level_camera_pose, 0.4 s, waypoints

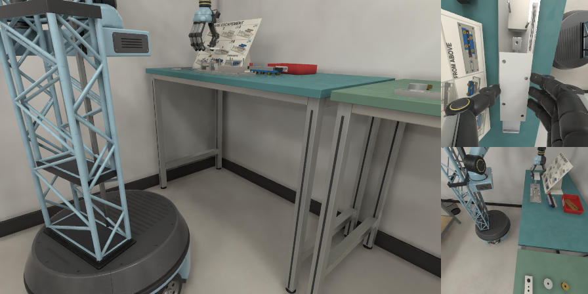R -76 -27 1414, 0 100 0, -76 0 -65, 53, tips 0 -39 176, 30 37 178, 0 37 178, -30 37 178. Base. Camera 951, 0 35 94, 100 -1 0
R481493603500600500424500435053t500500500i500500500m500500500r500500500 B500500500

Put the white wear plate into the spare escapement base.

R501493579501600500424500435038t500517496i500489498m500491498r500490498
